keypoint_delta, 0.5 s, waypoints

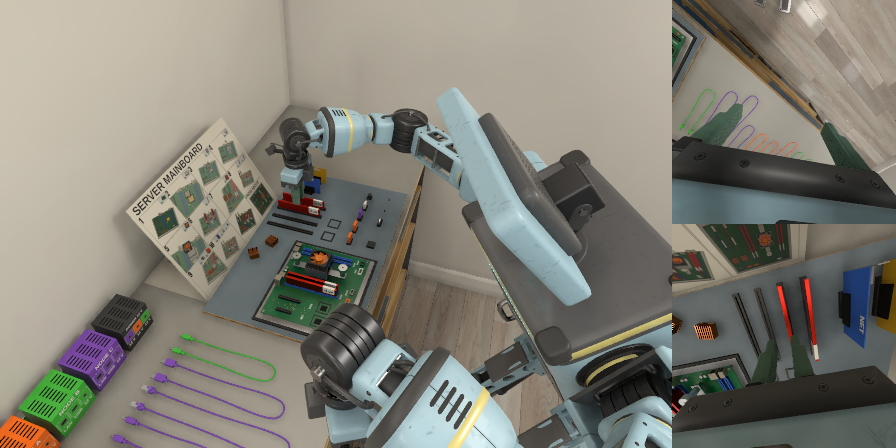R -105 867 1016, 0 100 0, 33 0 95, 20. L 10 648 269, 0 100 0, 18 0 -98, 110. Base. Camera 947, 0 69 72, 100 0 0

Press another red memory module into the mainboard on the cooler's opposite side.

R500516510500500500500500500 L500500500 B500500500
